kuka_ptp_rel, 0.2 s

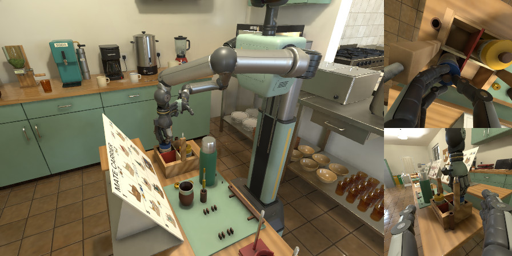R joints -21 36 13 111 -53 28 115, 449 -199 188, 50 87 -3, 87 -50 -1, 126, tips 0 -75 145, 23 74 147, 0 74 147, -23 74 147. L joints 97 -6 -120 63 -64 19 89, 593 -46 131, 2 -2 -100, -30 95 -2, 18, tips 0 16 145, 23 -6 144, 0 -19 147, -23 -6 144. Torso joints 772. Base. Camera 851 810 682, -38 -79 -48, -90 43 0

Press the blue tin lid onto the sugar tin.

L: PTP_REL {A1 0.34, A2 0.15, A3 0.26, A4 0.29, A5 -0.29, A6 0.09, A7 0.03}
L: GRIP(28.2)
L: SET_thumb({thumb_x 0.0, thumb_y 6.7, thumb_z 0.1})
L: SET_index({index_x 0.0, index_y -10.5, index_z 0.8})
L: SET_middle({middle_x 0.0, middle_y -6.7, middle_z 0.3})
L: SET_ring({ring_x 0.0, ring_y -10.5, ring_z 0.8})
